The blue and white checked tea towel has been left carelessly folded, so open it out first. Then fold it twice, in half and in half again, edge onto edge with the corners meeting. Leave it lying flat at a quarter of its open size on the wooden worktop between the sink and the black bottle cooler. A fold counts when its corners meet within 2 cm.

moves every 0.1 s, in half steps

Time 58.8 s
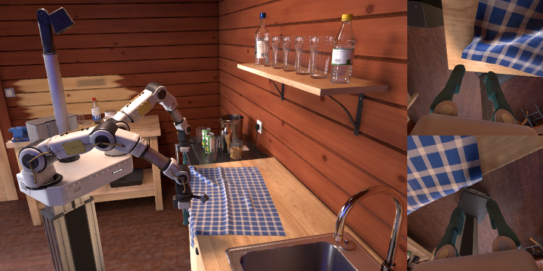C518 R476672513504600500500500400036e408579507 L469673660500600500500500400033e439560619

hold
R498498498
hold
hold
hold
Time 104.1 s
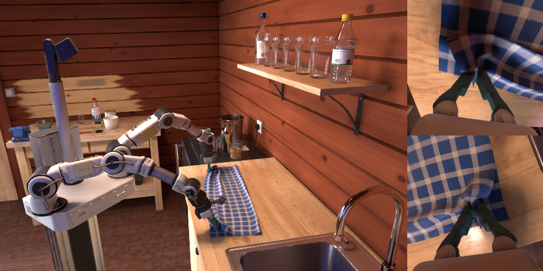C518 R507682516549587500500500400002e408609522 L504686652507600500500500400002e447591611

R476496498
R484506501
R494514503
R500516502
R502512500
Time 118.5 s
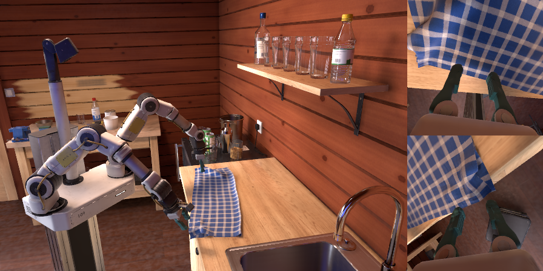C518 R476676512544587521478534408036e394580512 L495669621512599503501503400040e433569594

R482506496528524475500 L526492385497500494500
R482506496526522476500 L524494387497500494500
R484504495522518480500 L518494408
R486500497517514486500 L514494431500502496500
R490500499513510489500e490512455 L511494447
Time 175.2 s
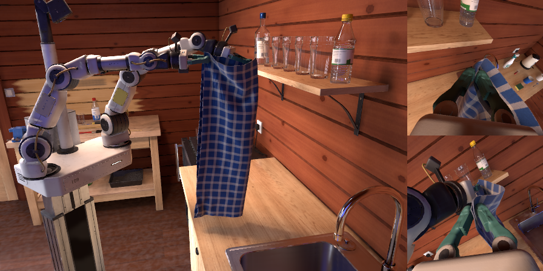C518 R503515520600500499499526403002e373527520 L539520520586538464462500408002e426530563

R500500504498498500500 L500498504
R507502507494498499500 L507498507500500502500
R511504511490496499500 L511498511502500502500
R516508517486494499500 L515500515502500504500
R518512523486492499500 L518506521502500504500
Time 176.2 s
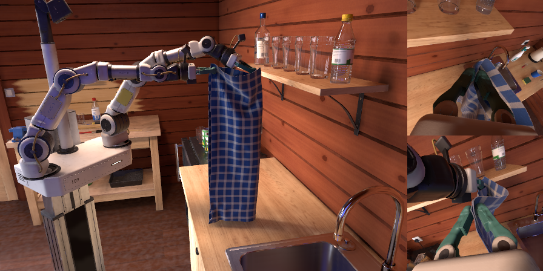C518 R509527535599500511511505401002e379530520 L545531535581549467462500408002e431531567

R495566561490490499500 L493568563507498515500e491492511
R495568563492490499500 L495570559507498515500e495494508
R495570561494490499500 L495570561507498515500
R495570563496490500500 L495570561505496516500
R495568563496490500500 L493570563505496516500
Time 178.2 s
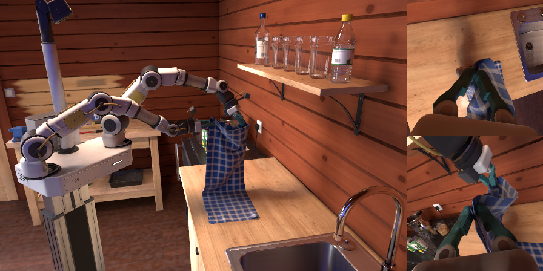C518 R508592587593500538538509408002e396555539 L544597588552584483470500405002e441537579

hold
hold
hold
hold
hold
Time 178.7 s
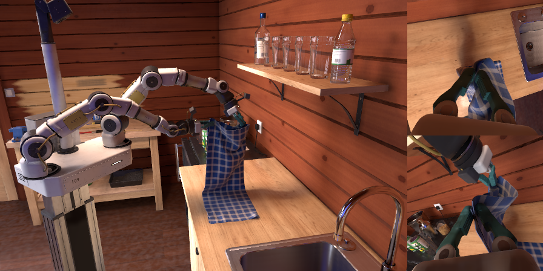C518 R508592587592500538538509408002e396555539 L544597588552584483470500405002e441537579

R496498500
hold
hold
hold
hold
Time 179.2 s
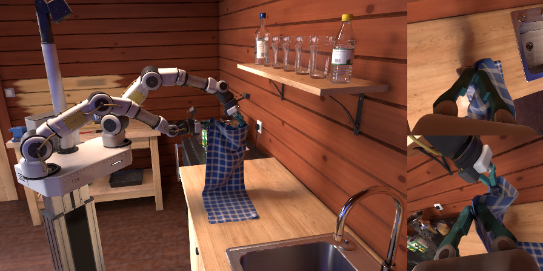C518 R508592587592500538538509408002e396555539 L544597588552584483470500405002e441537579

hold
hold
hold
hold
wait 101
R492498503 L491498507
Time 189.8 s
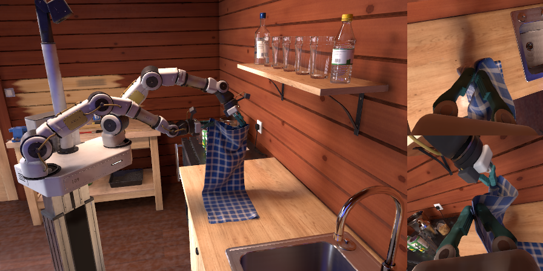C518 R508592587592500538538509408002e396555539 L544597588552584483470500405002e441537579

R487498509498502500500 L485500513500498500500
R478500520496502498500 L476500526500496500500
R468500527494502499500 L469502535500494502500
R463502533494502499500 L462506546500494502500
R461504538494502497500 L460510550500494502500
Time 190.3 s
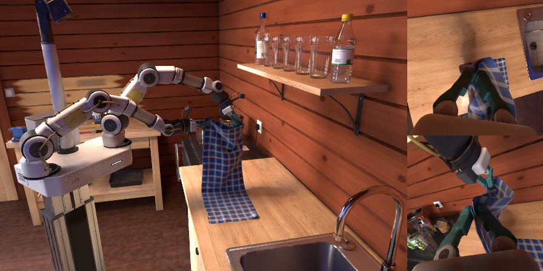C518 R502593593593500537537505407002e393553543 L538598596552584485473500404002e438534581

R463514535498500498500 L462518547502492504500
R468526529502500500500 L467528539502492504500
R477538518508500503500 L476542526502494504500
R485548511517502507500 L483552516500494504500
R492554497523502510500 L490556499501494506500
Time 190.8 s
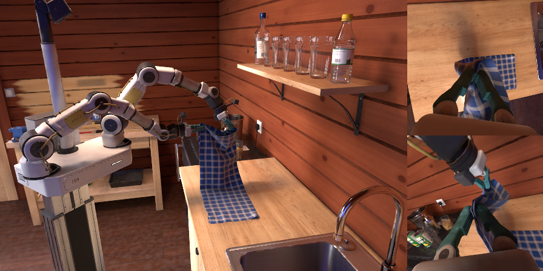C518 R496601599593500536535512407002e392556546 L532608604550586489479500402002e437533584

R494558482527502512500 L495558484
R497558466529504513500 L497554470502496504500
R500554456531506515500 L501550462502496504500
R502552450534506517500 L500546458500496504500
R501554448534506517500e519520482 L500548456500496502500e522524474
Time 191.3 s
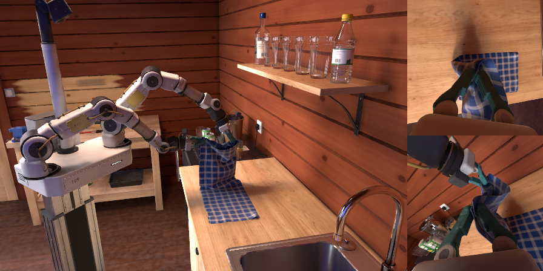C518 R497616590594504533528540413002e397561543 L533621596547588491482500402002e442538581

R501556446534508517500 L502550454500496502500
R501556446532510517500 L504550449500496502500
R503558444532512517500 L503550448500496504500
R503558440530512519500 L501552446500496502500
R503560438530514519500 L501552446500494502500
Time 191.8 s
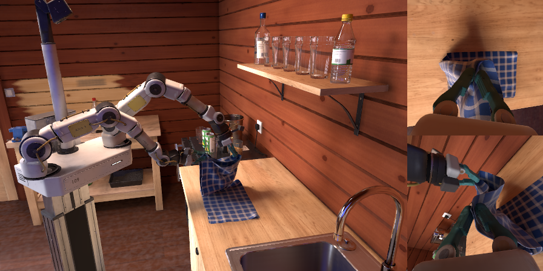C518 R499631576596511526513565425002e402566537 L535635583545589493485500401002e447544574

R503558440530514519500 L503550446500494502500
R503558440530514519500 L503550446502496502500
R503556440530516519500 L503550446502496502500
R503554442530516519500 L501548448500496500500
R503552444528516520500 L504544451
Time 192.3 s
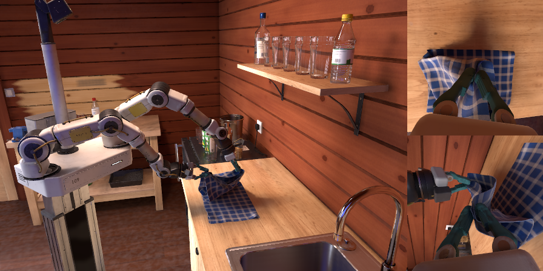C518 R500644563596521518494581442002e406572530 L536647571543590496489500401002e451553565

R503552446528518520500 L502544454500498500500
R501552446528518520500 L502544452500496500500
R501550448528518520500 L502544452
R501550448528518518500 L502544454500496498500
R502552450528520518500 L502544456500496498500
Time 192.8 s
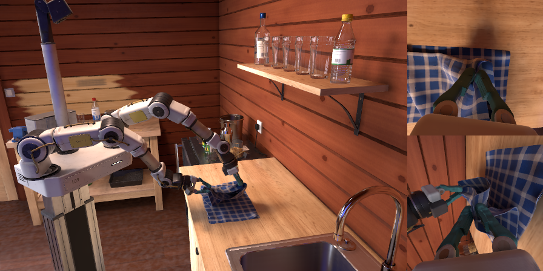C518 R502659548593535510470590467002e409579522 L538660559543590497492500400002e453563558

R502550452525520516500 L502544458500496498500
R500544458523518514500 L501540462500496496500
R499538464521516512500 L499534468
R498528472517512511500 L498524476500498498500
R498516482511508507500 L499514484
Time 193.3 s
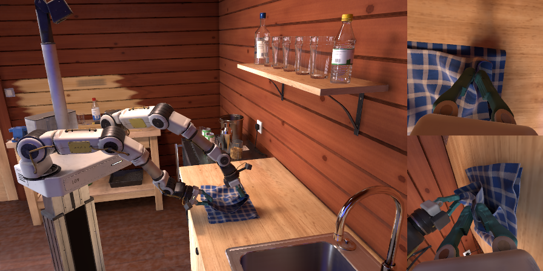C518 R503669539590544504457589488002e411585516 L539669551545589498495501400002e454573552

R497508492
hold
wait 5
R498496498
hold
L496498500500498498500
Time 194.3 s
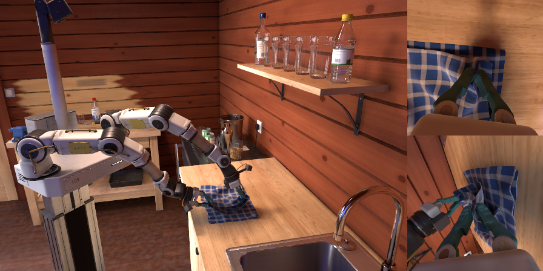C518 R503669539589545504456589489002e411586516 L539670550545589498495500400002e454574552

hold
hold
hold
R498498500
L498496498
R498500496502502500500 L501498494
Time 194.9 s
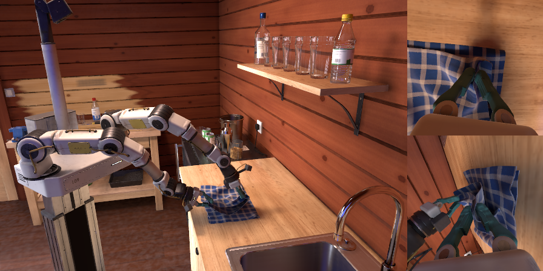C518 R504669539589545504456589489002e411586516 L539670550546589498496500400002e453574552

R497502490504504500500 L507500489
R499508484506506501500 L515504483498498500500
R498514478506506503500 L518508474498496500500
R500522476506506503500 L513518471500496498500
R500526476507504505500 L508524471
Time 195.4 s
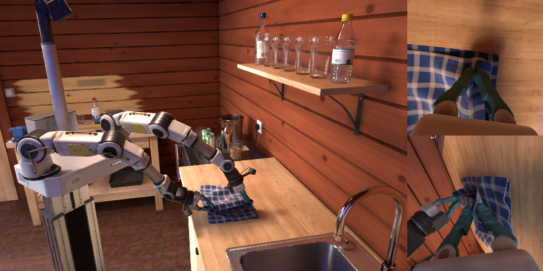C518 R504673534589546502454589496002e411589514 L543673544546589499498500400002e454582550

R498524482506504503500 L504522476500498496500
R497520486506504503500 L503516484
R497510490 L499508490
hold
hold
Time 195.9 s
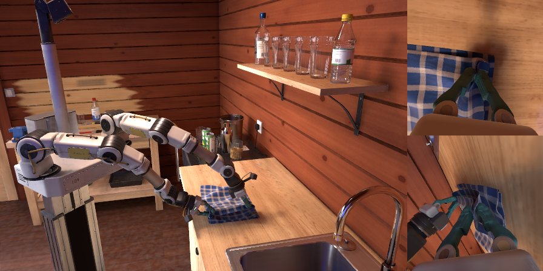C518 R505677532588548502452588499002e410593512 L544676541547588499498500400002e453588549

hold
hold
hold
L498496502
hold
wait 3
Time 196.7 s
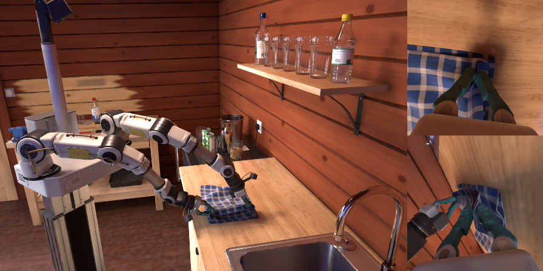C518 R505677532588548502452588499002e410593512 L544676542547588499498500400002e453588549

hold
hold
hold
hold
hold
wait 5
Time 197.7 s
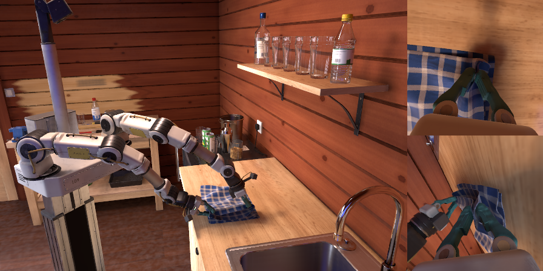C518 R505677532588548502452588499002e410593512 L544676542547588499498500400002e453588549

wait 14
R496502500500498500500 L496508500
R496506502500498502500 L496520500500498498500
R496512502 L494528501
R496512500 L494528501
R496510498 L496524500
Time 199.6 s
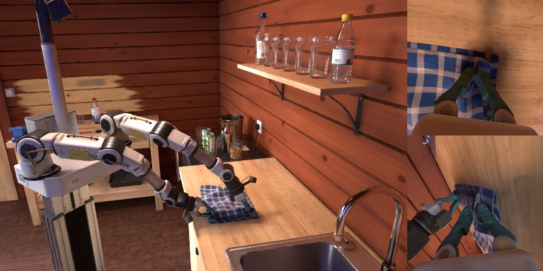C518 R505679532587549502451587499002e410595513 L544681542547588499499500400002e453592550

R496506498500500500514 L496518502
R496504500 L496510502
L496504500
hold
hold
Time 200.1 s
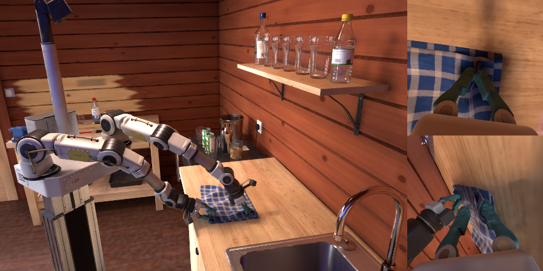C518 R505681532587549502451587499016e410597513 L544685542547588499499500400002e454596551

hold
R496496498
R490496499
R482496500
R474498500e504488502
R468498499 L496496500500500500513
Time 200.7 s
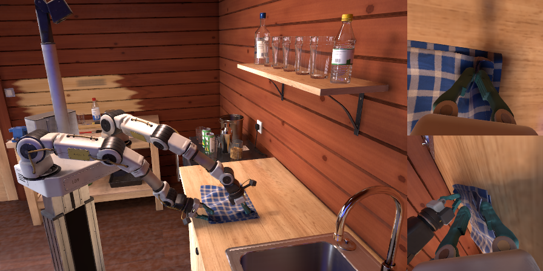C518 R502681532587549502451587499016e410594512 L544684542547588499499500400002e454596551

R460498500 L496496498
R456496498 L495496494500500500522
R452488500 L495496488
R450478498 L497496486502500500531
R452464498 L497496486
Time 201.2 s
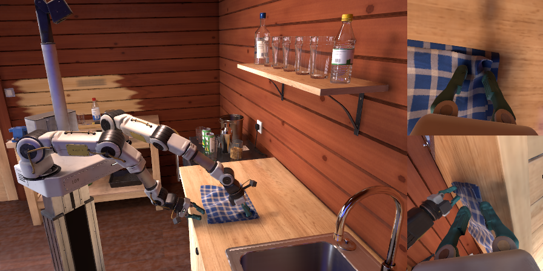C518 R491679532587549503451587499016e411586510 L544684540547588500499500400033e453597550

R456454498 L495496486500500500506
R462448499 L495496490
R470448499 L495496490
R480458500 L497496492
R488470501
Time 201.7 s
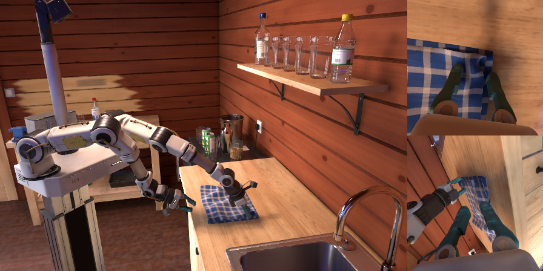C518 R483668531587549503451587499016e409573507 L544684537547588500499500400039e453598550

R494484501 L496494498
R496492500 L496488500
L496472498
L496460500
L495458507
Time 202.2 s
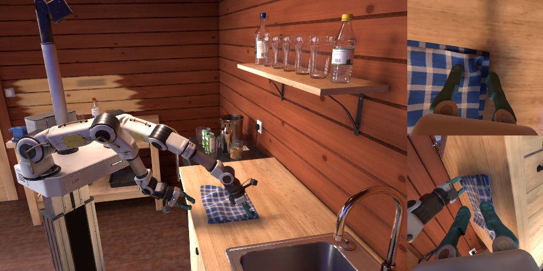C518 R483666532587549503451587499016e409571507 L544680537547588500499500400039e452594548

L494462519500498502483
L493456533500496504500
L490446549501496506500e502448502
L486444566501494508500
L483452578501492510500
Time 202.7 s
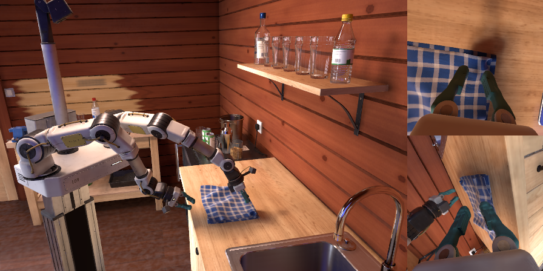C518 R483666532587549503451587499016e409571507 L543670544545590501501500400022e452581548

L479460586499490510500
L480464590499490510500
L480468588501492510500
L481470582501492508500
L483476564501494506500
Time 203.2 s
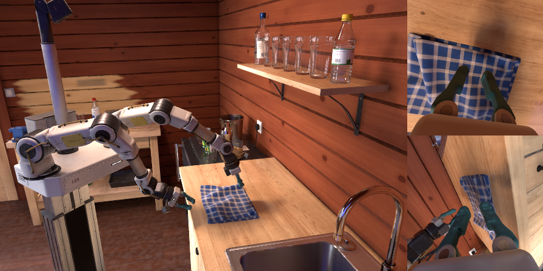C518 R483666532587549503451587499016e409571507 L538661567536593503509500400022e454568556

L490482543500494504500
L494490521
L495496508500498502500
hold
hold
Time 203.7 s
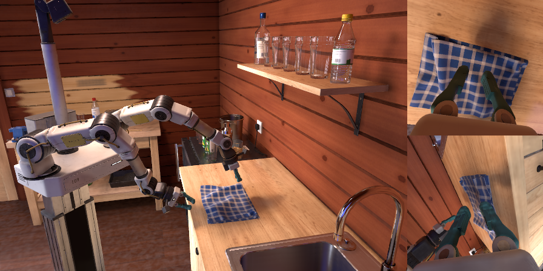C518 R483666532587549503451587499016e409571507 L537659573534594504512500401022e454566558

hold
L499502490500502498509
L500508478500502496500
L504520457501502494500
L507528443501504492500
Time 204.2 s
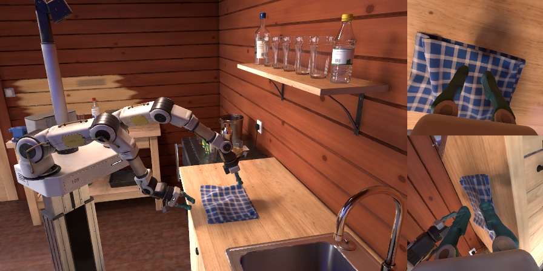C518 R483666532587549503451587499016e409571507 L538662567537593504510500401025e454568557

L508534431501506490500
L508538427501504488500
L510538427501504488500
L510540431501504488500
L507542437499504490500
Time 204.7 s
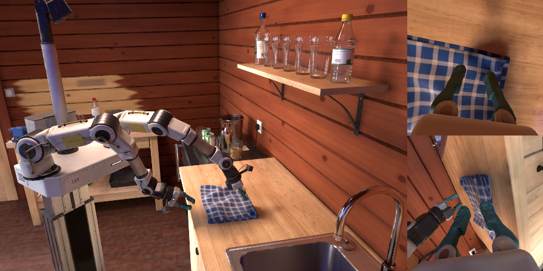C518 R483666532587549503451587499016e409571507 L541672550545589503507500400031e453580549

L505546447
L505544463500502496500
L502542478
L499532490
L498522496
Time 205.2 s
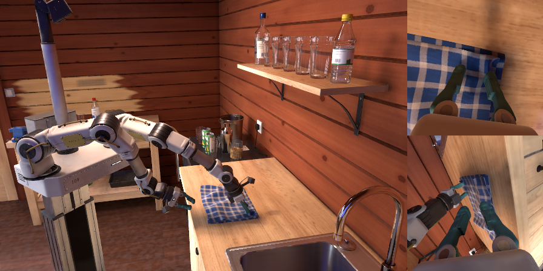C518 R483666532587549503451587499016e409571507 L543683543547588503506500400031e452593548

L496514500
L496506500500500500469
L496504500
hold
L496500500
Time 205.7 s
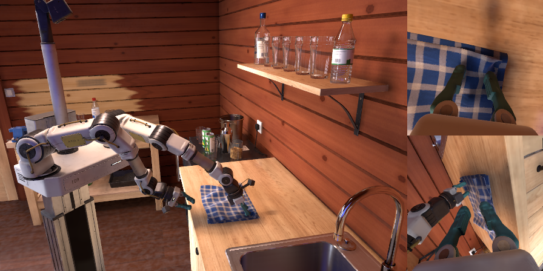C518 R482666532587549503451587499016e409571507 L543685543547588503506500400030e453596549

hold
hold
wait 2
L496498500
hold
L498494500
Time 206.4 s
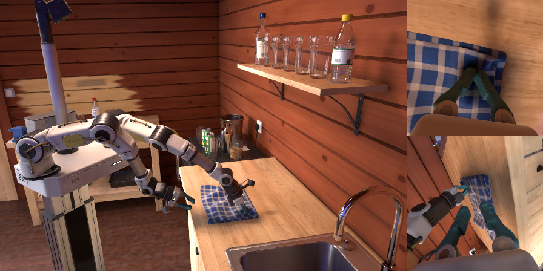C518 R483666532587549503451587499016e409571507 L543685543547588503506500400000e453596549

L498486500
L500478502
L502472502
L504474502
L502482500
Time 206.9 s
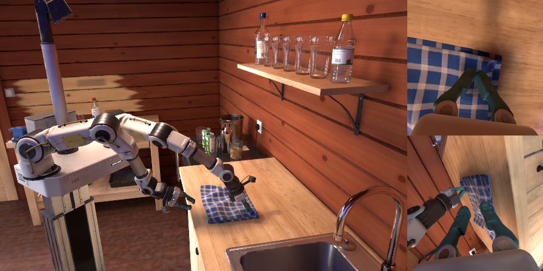C518 R483666532587549503451587499016e409571507 L544681543547588503506500400000e453593549

hold
L498496500
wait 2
L491492507500500498540
L487490513500500498540
L483492518500500498540
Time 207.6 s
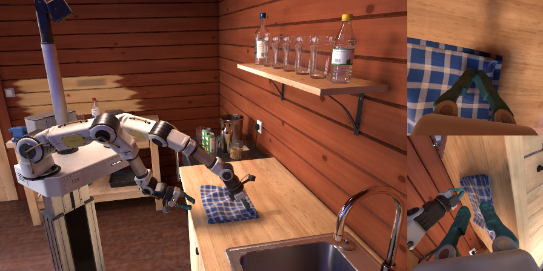C518 R483666532587549503451587499016e409571507 L543680544547588503506500400000e453590548

L481498518500500500540
L483502516500500500530
L487508511
L492512505
L494514501
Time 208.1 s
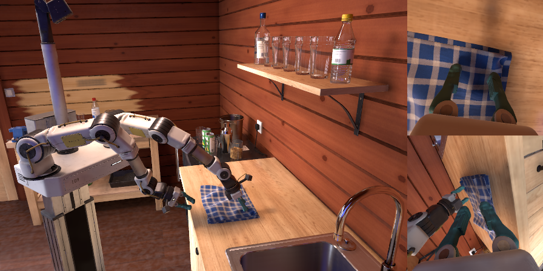C518 R483666532587549503451587499016e409571507 L541681547547588503506500400044e453588549

L498512500
L496512500
L496510500
hold
L498500500
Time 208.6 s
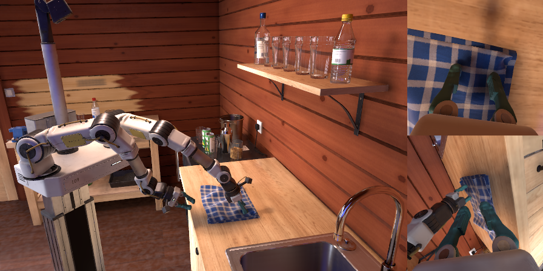C518 R483666532587549503451587499016e409571507 L541684547547588503506500400044e453591549

hold
L496498500500500500490
L496498500500500500490
L496500500500500500490
hold
hold
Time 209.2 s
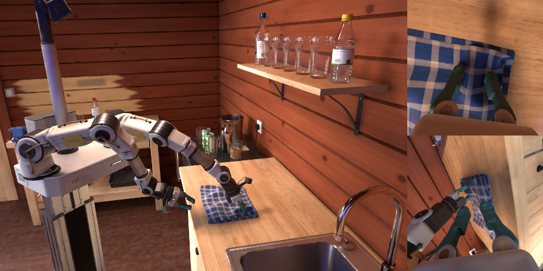C518 R482666532587549503451587499016e409571507 L541685547547588503506500400034e453591549

L498498500500500500490
L498498500500500500490
L498498502500500500497
hold
L496498500
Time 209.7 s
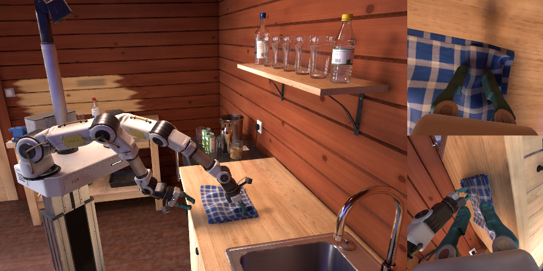C518 R483666532587549503451587499016e409571507 L541685548547588503506500400024e453591550

hold
hold
hold
hold
L496498500500500500490
L498500500500500500490
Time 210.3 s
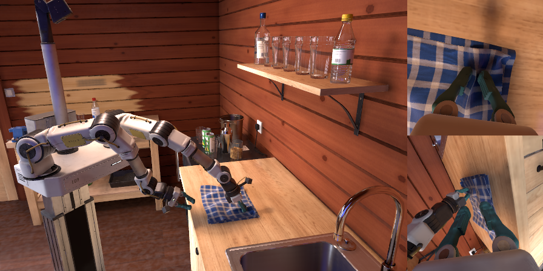C518 R483666532587549503451587499016e409571507 L541685547547588503506500400011e453591550

L498500500500500500495
L496498500500500500495
L496498500500500498495
hold
hold
